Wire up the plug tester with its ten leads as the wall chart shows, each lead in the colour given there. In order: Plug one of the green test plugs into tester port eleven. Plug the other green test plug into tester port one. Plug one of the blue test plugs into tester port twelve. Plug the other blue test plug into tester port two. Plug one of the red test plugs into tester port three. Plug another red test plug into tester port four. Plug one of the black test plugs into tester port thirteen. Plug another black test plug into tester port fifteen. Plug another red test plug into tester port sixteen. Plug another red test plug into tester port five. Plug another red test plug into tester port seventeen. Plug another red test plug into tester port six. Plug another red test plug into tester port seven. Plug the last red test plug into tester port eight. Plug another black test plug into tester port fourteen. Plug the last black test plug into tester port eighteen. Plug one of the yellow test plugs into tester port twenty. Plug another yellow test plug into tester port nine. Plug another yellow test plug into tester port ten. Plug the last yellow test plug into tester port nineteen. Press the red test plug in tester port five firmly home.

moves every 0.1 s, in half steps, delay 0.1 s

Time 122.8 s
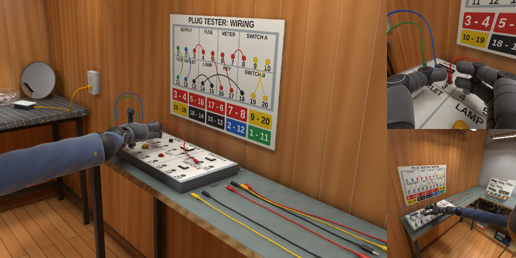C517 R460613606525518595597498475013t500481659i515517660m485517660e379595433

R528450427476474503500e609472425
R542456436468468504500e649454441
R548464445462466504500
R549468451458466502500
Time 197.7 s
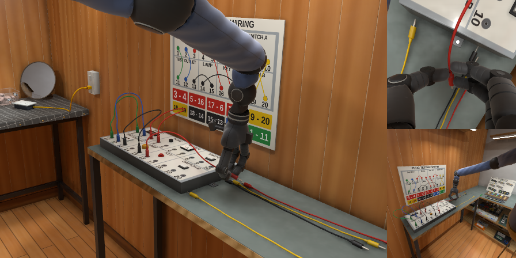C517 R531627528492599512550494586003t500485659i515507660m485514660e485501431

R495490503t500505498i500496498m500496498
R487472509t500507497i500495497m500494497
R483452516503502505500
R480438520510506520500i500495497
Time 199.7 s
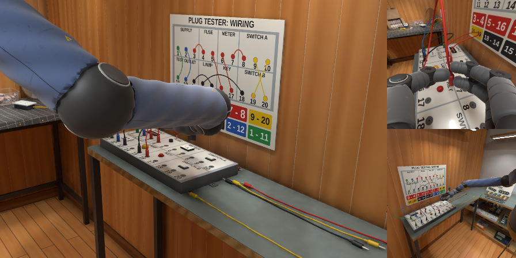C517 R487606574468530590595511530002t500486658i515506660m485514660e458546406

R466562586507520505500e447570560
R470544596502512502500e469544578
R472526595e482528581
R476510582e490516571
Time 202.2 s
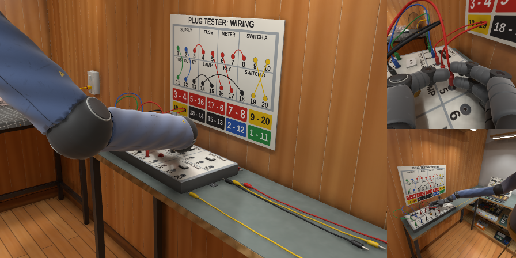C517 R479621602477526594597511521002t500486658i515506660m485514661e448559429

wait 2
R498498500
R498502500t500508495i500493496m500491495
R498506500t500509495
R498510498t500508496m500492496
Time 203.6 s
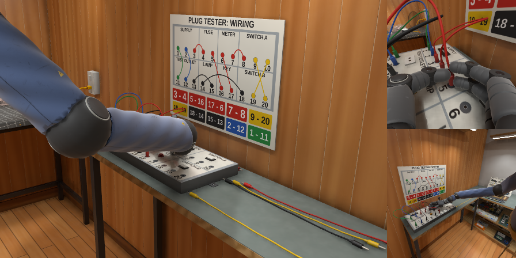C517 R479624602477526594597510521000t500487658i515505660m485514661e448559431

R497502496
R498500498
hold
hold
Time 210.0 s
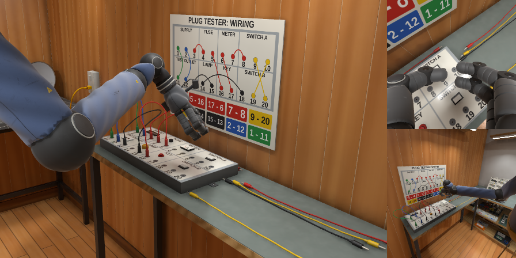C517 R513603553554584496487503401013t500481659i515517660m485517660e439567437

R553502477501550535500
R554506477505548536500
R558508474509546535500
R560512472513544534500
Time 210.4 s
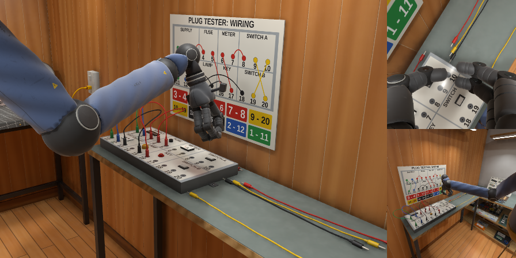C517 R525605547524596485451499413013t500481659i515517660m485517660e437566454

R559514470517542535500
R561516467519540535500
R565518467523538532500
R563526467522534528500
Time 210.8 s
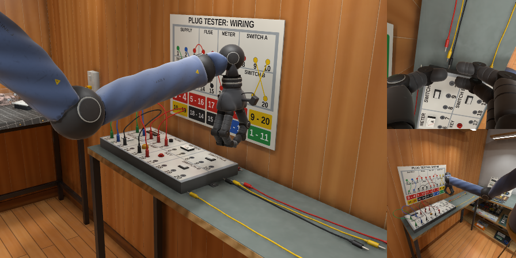C517 R537609541498600496431496428013t500481659i515517660m485517660e437561470

R557536468519526523500
R540538478513516512500
R520538490505506503500
R504530499
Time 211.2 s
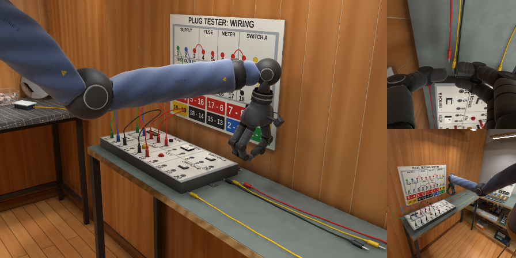C517 R545617536486599508423494437013t500481659i515517660m485517660e440554480

hold
hold
hold
hold
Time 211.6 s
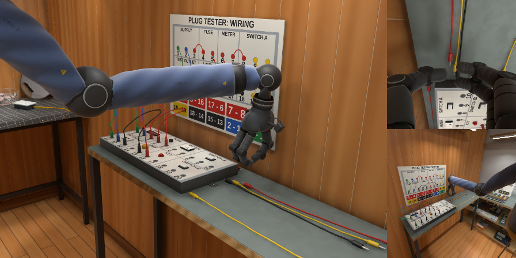C517 R546619537487599507423494437013t500481659i515517660m485517660e439554481

R499510496
R503526493500500500500
R504548489
R507560486500500500500
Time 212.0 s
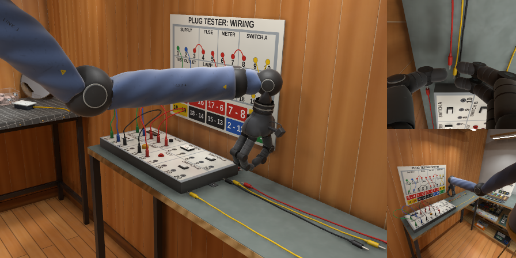C517 R547627535486599507423494437013t500481659i515517660m485517660e439553482

R505564487
R502554491500500500500
R499542496
R498528498
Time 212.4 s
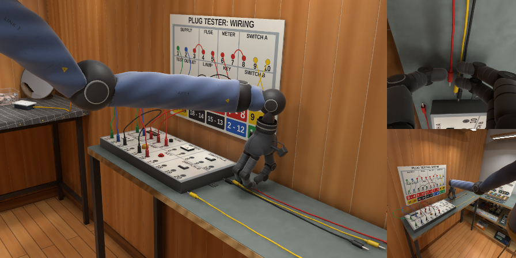C517 R548639533485599508423493437013t500481659i515517660m485517660e441550485

R496512499
R496502499
hold
Ri500500502
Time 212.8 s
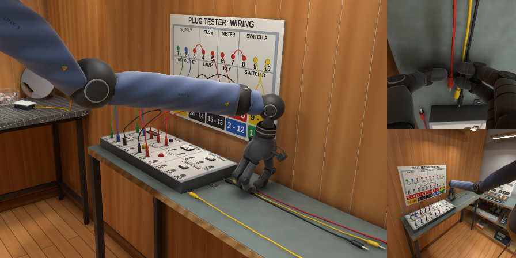C517 R548639533485599507423493437013t500481659i515517659m485517660e441550486

Rt500504500i500497502m500496500
Rt500505500i500501501m500495500
Rm500495500
Rt500504500m500495500
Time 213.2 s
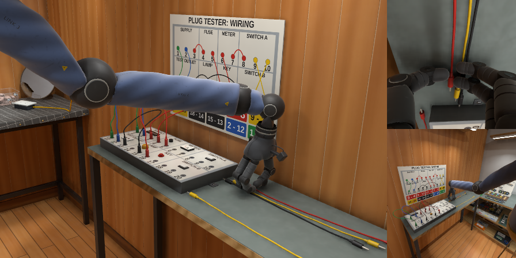C517 R548639533486599507423493437006t500486659i515518659m485512660e441550486

Rt500504500m500499500
Rt500499500i500501501
Rt500501499i500499501m500498499
Rt500501498i500498500m500496498
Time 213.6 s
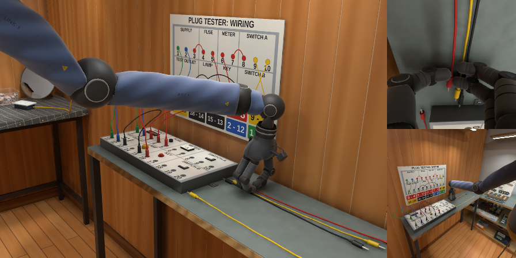C517 R548639534486599507423493437005t500487658i515518659m485512660e441550486

hold
Rm500497499
hold
R498492498
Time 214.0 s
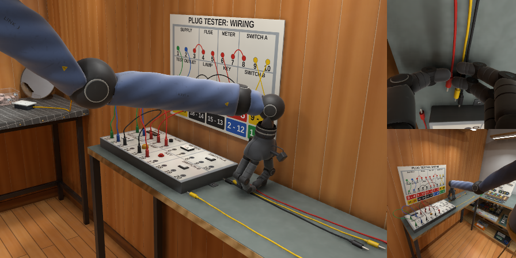C517 R548639533486599507423493437005t500487658i515517658m485511660e441550486

R498482498
R498464500
R496452501t500501500i500500501m500498499
R496450499
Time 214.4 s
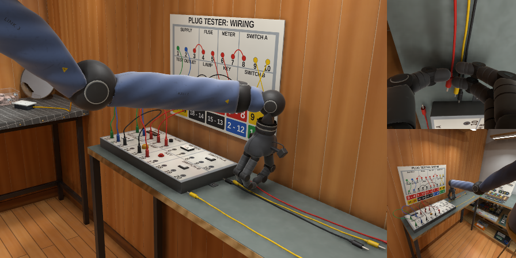C517 R548634534486599507423494437004t500487658i515516659m485511660e440551484

R496458499
R498474500t500502499
R498490500
Rt500501499e504492501
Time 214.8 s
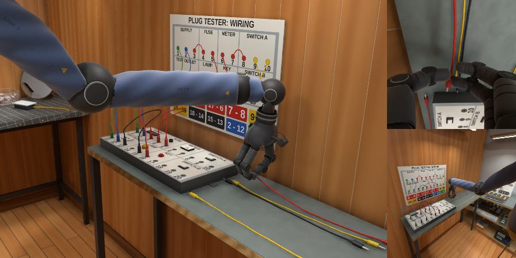C517 R548629533486599507423493437004t500487658i515517660m485511660e440552483

hold
hold
hold
hold
hold
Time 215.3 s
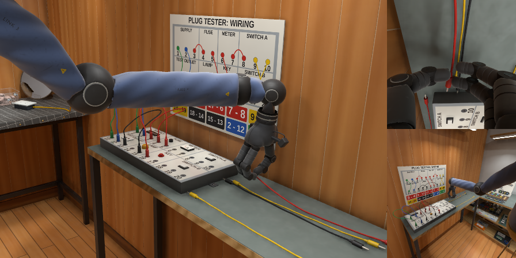C517 R548629533485599507423493437004t500487658i515517660m485511660e440552482

R493474504t500502499i500499500m500497499
R487454509500496498500
R477444509490480490500
R467450507480464484500t500503498i500499499
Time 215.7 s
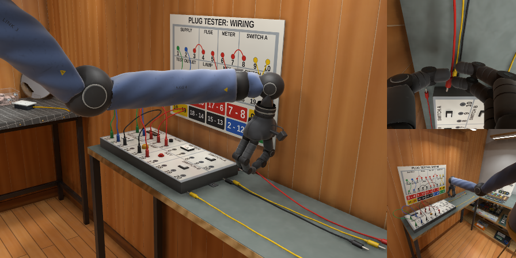C517 R545621535490600501429494430004t500487658i515516660m485511660e439555479

R456460503477452476500t500504498m500496498
R448468496478448474500i500498499
R442476493480448471500t500505497m500495497
R443480491483448469500i500498499m500494497
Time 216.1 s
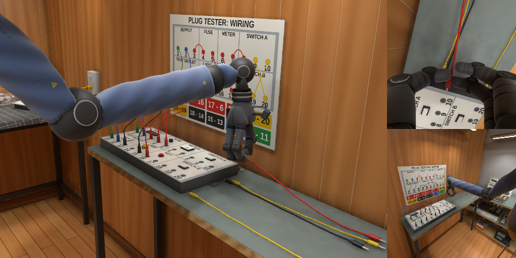C517 R535615533514598486457493410002t500488658i515514659m485511661e434566460

R443484491485446468500
R443484489487448468500m500493497
R441486490491448467500i500499500
R442488487495448466500t500505498
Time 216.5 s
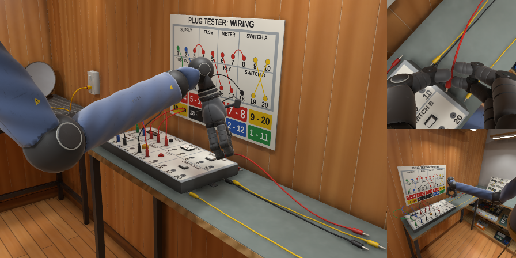C517 R526612531538591488487492401002t500488658i515513658m485511661e430573436

R442488485499450465500
R444486485503450465500
R444488485505450466500t500506497i500499500
R444488485507450466500e406536390
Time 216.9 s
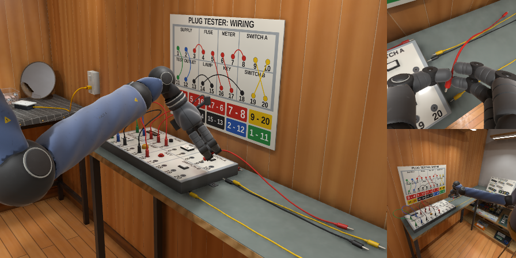C517 R514610528562578510525492404000t500489658i515512658m485511661e419579412

R442488487509450465500e403528385
R443488489512450467500e399520386
R441488490516452468500e404508387
R439488492518452470500e425488380
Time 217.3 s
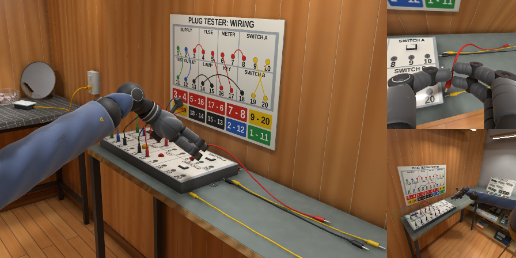C517 R504608526570563534551490414000t500489658i515512658m485511661e402582388

R434488495521450471500e453470379
R433488499523450475500e476458382
R430490508524452477500e492454398
R428490519524452479500
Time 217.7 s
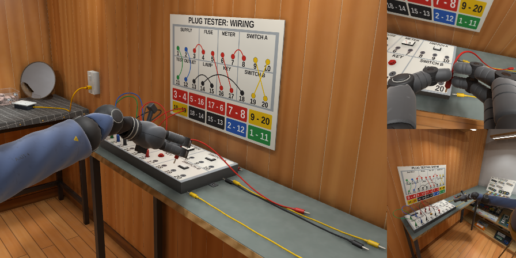C517 R490605527563544564575490434000t500489658i515512658m485511661e395575366

R426490535527452480500
R426488550527452482500
R423488562527456484500
R424494570524460487500e522500516
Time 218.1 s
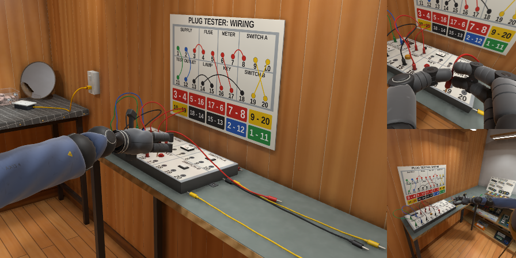C517 R475603537543523587590489459000t500489658i515512658m485511661e397572361

R451530569520468490500e524512540
R485566566515476493500
R508568570509484496500
R517542574
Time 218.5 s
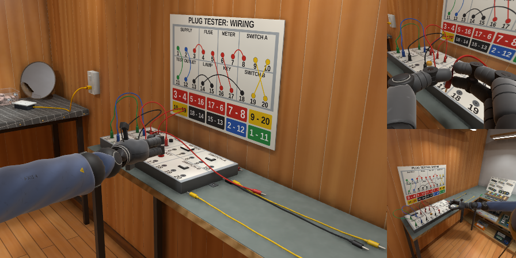C517 R469613552528511595596488474000t500489659i515512658m485511661e401576373

R515520564
R511506547
R505498524
R500496508t500504497m500494497
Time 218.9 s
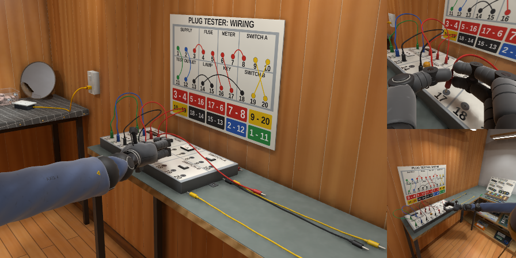C517 R472616563527510596596488475000t500489659i515512658m485511661e403580383

Rt500502499i500501501m500495498
hold
hold
R496500503499500496500t500503498
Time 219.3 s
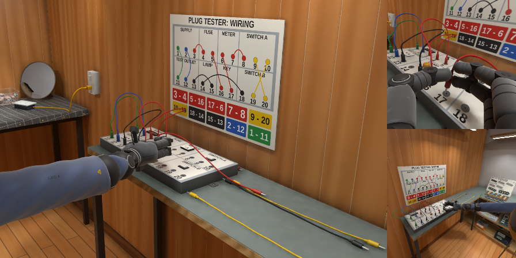C517 R472616563527511596596488475001t500489659i515513659m485511661e403580383

R496500503499500494500
R494502501498500492500
R494502501498500492500
R496502501499500494500
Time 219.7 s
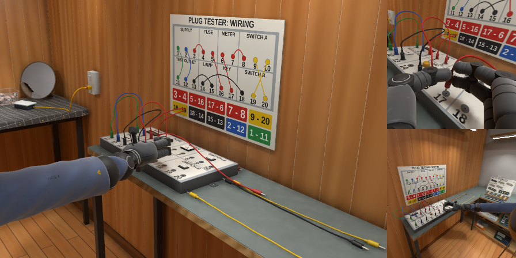C517 R472617563527510596595483475001t500489659i515513659m485511661e403580383

R496502503499500494500
R496502503498500492500
R496502503500500492500
R498502502
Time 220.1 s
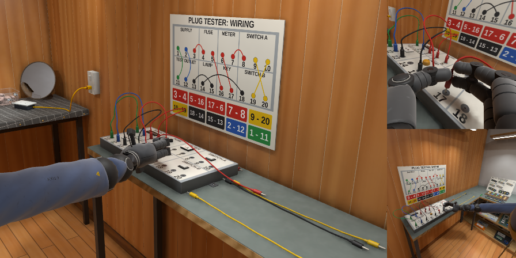C517 R471617563527509596594478475001t500489659i515513659m485511661e403580384

R499504504
R501504506
R501504506
R499504504
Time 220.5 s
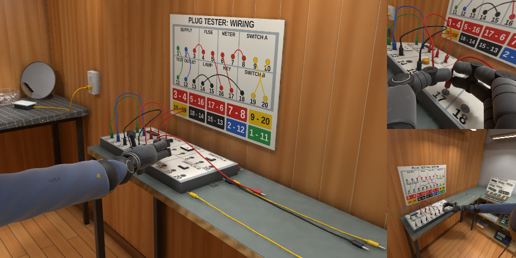C517 R472619564527509596594478475001t500489659i515513659m485511661e403580385

R498506502
R498506500
R498504498
R496502499
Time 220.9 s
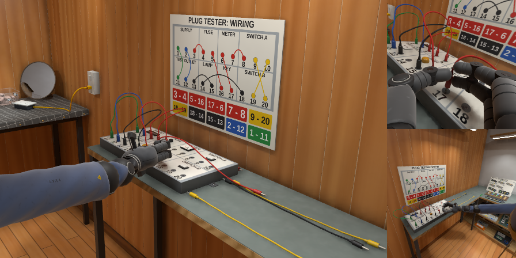C517 R472620564527509596594478475001t500489659i515513659m485511662e403581386

hold
Rt500504498m500494497
R498500500t500504497i500499500
Rt500505497m500493497
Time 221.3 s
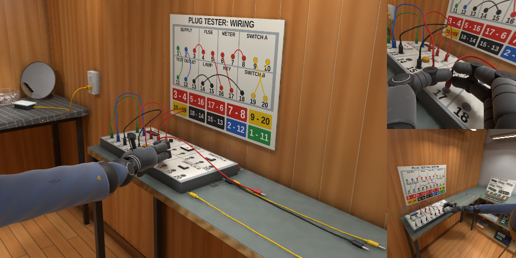C517 R472620564527509596594478475000t500489659i515512659m485511662e403581386

Ri500498499m500492496
Rt500506496
Rt500508495i500497499m500490495
R496506501t500511493i500495497m500488493
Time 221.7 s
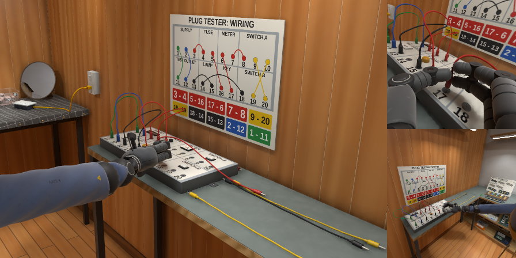C517 R472620564527509596594478475000t500489659i515511658m485511662e403581386

R496510499
R496512499i500496498m500487493
R496510501t500511493
R496512501i500498500e504500501
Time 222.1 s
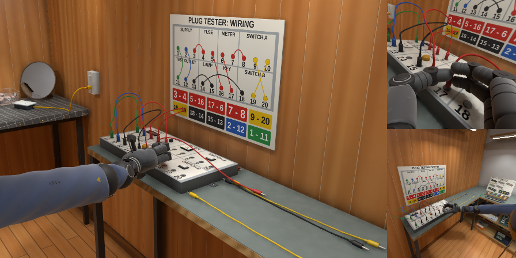C517 R472622564527509596594478475000t500490659i515507656m485512662e402581386

R496514499e504500501
R498518498e500500502
R498520498e498502502
R498512500
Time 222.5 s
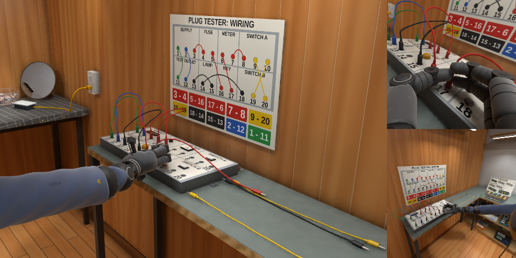C517 R472623564527508596594478475000t500491659i515506656m485512662e403581387

R498510498
R498504498
R498498498
hold
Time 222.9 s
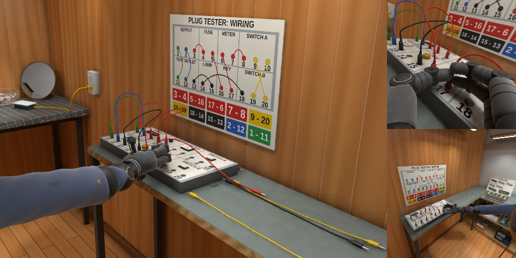C517 R472623564527509596594478475000t500491659i515506656m485512662e403581387

hold
hold
Ri500499500
Rt500505495i500502501m500491494
Rt500496499i500508503m500500497
